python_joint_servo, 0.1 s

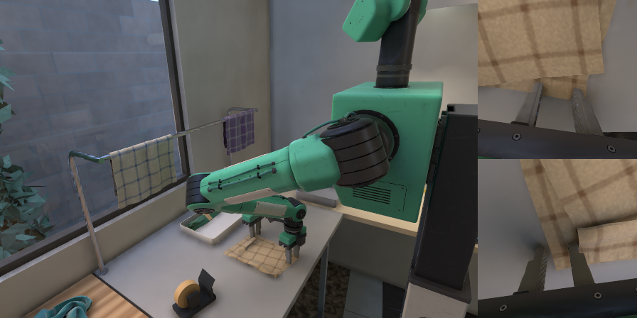R joints 54 22 -91 88 56 -76 -101, 511 -53 14, -1 -1 -100, 14 99 -2, 28. L joints 68 10 -125 110 53 -65 105, 309 1 18, -1 1 -100, -18 -98 -1, 37. Torso joints 794. Base. Camera -40 773 730, 56 -75 -34, -81 -58 -5
right.servo_j([0.941, 0.377, -1.591, 1.527, 0.979, -1.326, -1.762])
right.gripper.move(0.028)
left.servo_j([1.190, 0.176, -2.184, 1.922, 0.931, -1.138, 1.828])
left.gripper.move(0.037)
torso.move(0.794)
base.move(0.000, 0.000, 0.000)

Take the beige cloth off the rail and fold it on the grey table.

right.servo_j([0.940, 0.366, -1.591, 1.517, 0.980, -1.327, -1.761])
right.gripper.move(0.036)
left.servo_j([1.188, 0.178, -2.185, 1.919, 0.930, -1.135, 1.825])
